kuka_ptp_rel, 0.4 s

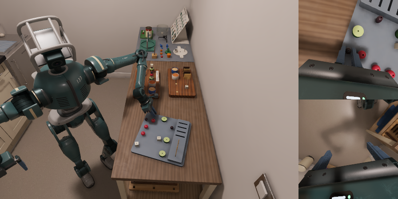R joints 145 87 -122 115 102 -109 29, 333 -417 233, 0 0 -100, 0 100 0, 110. L joints 83 83 -105 130 -136 74 94, 391 393 41, 40 30 -87, 59 -81 0, 18. Torso joints 395. Base. Camera 976 -233 1011, -51 50 -70, 70 72 0

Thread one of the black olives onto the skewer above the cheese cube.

R: PTP_REL {A1 -0.02, A2 -0.08, A3 -0.01, A4 -0.02, A5 0.03, A6 0.03, A7 0.04}
L: PTP_REL {A1 4.08, A2 10.46, A3 6.32, A4 -1.15, A5 9.29, A6 0.04, A7 -14.26}
L: GRIP(15.9)
